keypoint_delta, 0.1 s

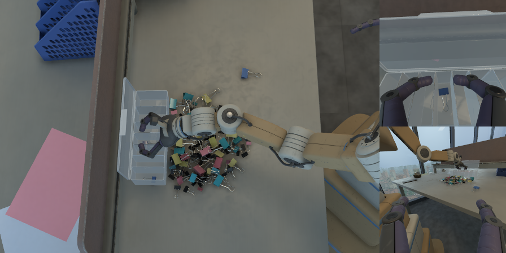R 437 1439 774, -78 7 -62, -61 13 78, 126, tips 0 -74 146, 0 74 147. L -256 1475 512, -83 56 2, 2 0 100, 34, tips 0 26 130, 0 -25 131. Camera 1553, -7 94 35, 100 7 0

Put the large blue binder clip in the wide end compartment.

R500501500 L500500500499499504499499495t500501500i500499500
